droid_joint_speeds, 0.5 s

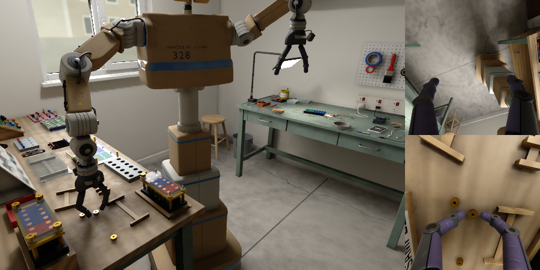R joints 62 46 -111 55 -44 5 -13, 361 -483 820, 0 0 -100, -46 89 0, 30, tips 0 -23 146, 0 23 146. L joints 135 39 -116 108 -84 33 -118, 362 303 1242, 0 0 -100, 0 -100 0, 126, tips 0 75 146, 0 -74 147. Torso joints 665. Base. Camera 1157 -441 1371, -85 38 -36, 41 91 0

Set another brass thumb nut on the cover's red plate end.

[-0.02, -0.01, 0.00, -0.01, 0.01, 0.00, -0.01, 0.84, 0.000, 0.012, 0.000, 0.000, -0.011, 0.000, 0.00, 0.00, 0.00, 0.00, 0.00, 0.00, 0.00, 0.00, 0.000, 0.000, 0.000, 0.000, 0.000, 0.000, 0.000, 0.000, 0.000, 0.000]
